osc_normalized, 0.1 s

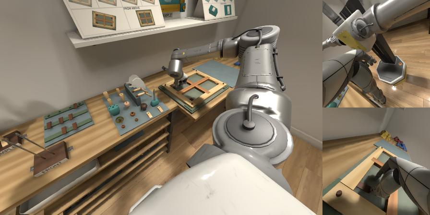R 571 -574 34, 18 -6 -98, 10 -99 8, 13, tips 15 30 134, 16 71 136, 7 47 80, -11 43 71. L 306 361 218, 0 0 -100, 71 71 0, 104, tips 9 10 133, 25 -112 135, 6 -113 135, -11 -113 131. Base. Head -38 46. Camera 117 -50 501, 54 -43 -72, -62 -78 0

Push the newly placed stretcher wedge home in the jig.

[0.014, 0.005, 0.007, 0.000, 0.000, 0.000, 0.76, 0.000, 0.000, 0.000, 0.000, 0.000, 0.000, 0.000, 0.000, 0.000, 0.000, 0.000, 0.000, 0.000, 0.000, 0.000, 0.000, 0.000, 0.000, -1.00, 0.000, 0.000, 0.000, 0.000, 0.000, 0.000, 0.000, 0.000, 0.000, 0.000, 0.000, 0.000, 0.000, 0.000, 0.000, 0.000, 0.000]
